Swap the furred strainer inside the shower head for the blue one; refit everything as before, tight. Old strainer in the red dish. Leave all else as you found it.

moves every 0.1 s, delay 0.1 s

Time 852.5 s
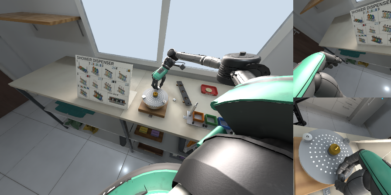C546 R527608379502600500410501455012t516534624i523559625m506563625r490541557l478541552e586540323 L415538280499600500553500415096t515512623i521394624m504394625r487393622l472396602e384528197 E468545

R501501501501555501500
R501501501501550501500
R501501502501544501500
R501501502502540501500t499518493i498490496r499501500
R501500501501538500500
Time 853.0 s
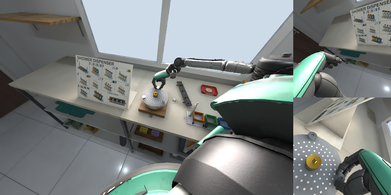C546 R527608379500600498410501543012t516534624i523559625m505562625r490542556l478541551e603536311 L415539280499600500553500415096t515512623i521394624m504394625r487393622l472396602e384528197 E468545

R501501501501537500500
R501501501500539499500
R501500501500540499500
R502501501500546499500
R502501502500552500500e481502518
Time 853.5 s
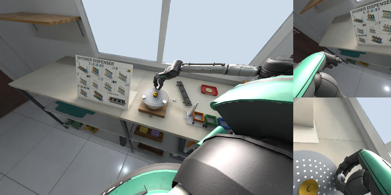C546 R527608379500600499456501590012t515534624i523559625m505563625r490543556l478541551e605536310 L415539280499600500553500415096t515512623i521394624m504394625r487393622l472396602e385528197 E468545

R502501502501557500500
R503500502500558499500
R503501501500559499500
R503500501500559499500e455508526
R503500501500559499500
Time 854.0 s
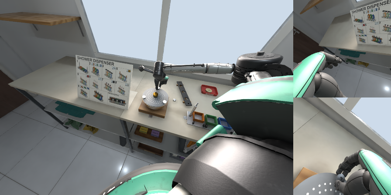C546 R527609380499600500548501588012t516533624i523559625m505562625r490543556l478541551e591539321 L415539280499600500553500415096t515512623i521394624m504394625r487393622l472396602e385528197 E468545

R503500500499558500500t499519493i499492497
R503500499499543500500
hold
R502500499499505499500
hold
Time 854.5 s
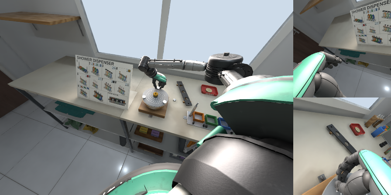C546 R527608380499600500596500529012t515532624i523558624m505561625r490543556l478541551e574543328 L415539280499600500553500415096t515512623i521394624m504394625r487393622l472396602e385528196 E468545

hold
R502500499500498501500t499514496i499496499m500494497
R501500500500495501500t500503499i500499499m500499499
R501500499499489500500t500499500i500501500m500501500
R501500499499480500500t500499500i500502500m500502500e513492497
